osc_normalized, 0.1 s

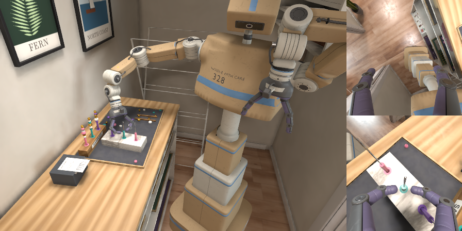R 423 -412 87, 16 48 -86, 95 -32 0, 25, tips 0 -21 130, 0 20 131. L 333 237 426, 0 0 -100, 0 -100 0, 126, tips 0 75 146, 0 -74 147. Base. Camera 978 363 806, -66 -52 -54, -64 77 4

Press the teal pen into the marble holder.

[0.000, 0.000, 0.000, 0.000, 0.000, 0.000, 0.58, 0.000, 0.000, 0.000, 0.000, 0.000, 0.000, 0.000, 0.000, 0.000, 0.000, 0.000, 0.000, -1.00, 0.000, 0.000, 0.000, 0.000, 0.000, 0.000, 0.000, 0.000, 0.000]
